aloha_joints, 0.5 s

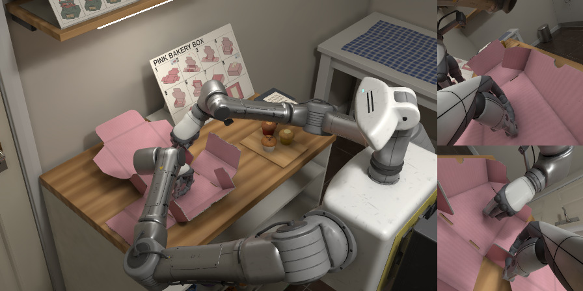R joints 58 33 -46 89 65 -70 -38, 742 -81 928, 34 -16 -93, 7 99 -14, 0, tips 19 44 122, 20 57 124, 7 48 74, -11 44 65. L joints 52 31 -47 92 80 -69 -34, 642 21 863, 0 -5 -100, -3 100 -5, 0, tips 19 -44 120, 21 -53 121, 7 -49 68, -11 -46 60. Torso joints 723. Base. Camera -237 875 2040, 51 -59 -62, -74 -67 3
[0.900, 0.540, -0.814, 1.600, 1.402, -1.199, -0.590, 0.00, 0.019, -0.044, 0.120, 0.021, -0.053, 0.121, 0.007, -0.049, 0.068, -0.011, -0.046, 0.060, 1.009, 0.579, -0.808, 1.558, 1.136, -1.217, -0.671, 0.00, 0.019, 0.044, 0.122, 0.020, 0.057, 0.124, 0.007, 0.048, 0.074, -0.011, 0.044, 0.065, 0.723, 0.000, 0.000, 0.000]

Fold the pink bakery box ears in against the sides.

[0.888, 0.534, -0.818, 1.579, 1.402, -1.187, -0.616, 0.00, 0.022, -0.070, 0.108, 0.025, -0.031, 0.106, 0.007, -0.048, 0.068, -0.011, -0.046, 0.061, 0.898, 0.639, -0.819, 1.805, 1.055, -1.248, -0.526, 0.00, 0.021, 0.068, 0.108, 0.025, 0.033, 0.106, 0.007, 0.048, 0.068, -0.011, 0.045, 0.061, 0.722, 0.000, 0.000, 0.000]
